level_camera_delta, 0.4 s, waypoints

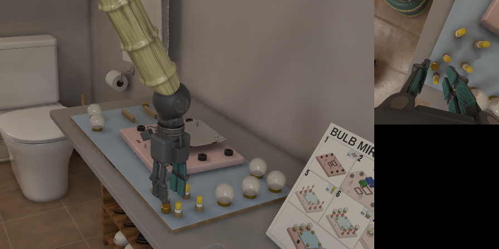R -22 578 994, 0 100 0, 79 0 61, 40. Camera 652, 1 38 93, 100 -4 0

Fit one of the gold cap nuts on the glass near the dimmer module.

R500533501500500500500
